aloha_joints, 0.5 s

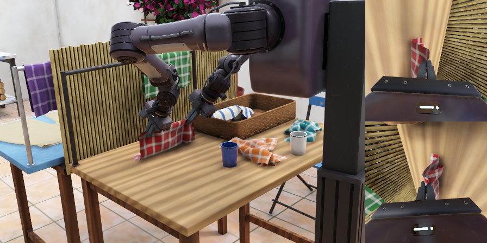R joints 88 46 -123 105 -21 -33 46, 564 -144 99, 62 18 -76, -78 11 -61, 2. L joints 87 24 -117 92 -40 -37 53, 592 53 100, 61 -8 -79, 78 -10 62, 2. Torso joints 794. Camera -448 1068 583, 62 -72 -29, -77 -64 -5
[1.515, 0.414, -2.039, 1.611, -0.695, -0.638, 0.921, 0.02, 1.542, 0.795, -2.151, 1.839, -0.364, -0.585, 0.800, 0.02, 0.794]

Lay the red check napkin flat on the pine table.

[1.462, 0.431, -2.088, 1.667, -0.625, -0.721, 0.914, 0.00, 1.441, 0.813, -2.164, 1.874, -0.253, -0.668, 0.717, 0.00, 0.795]
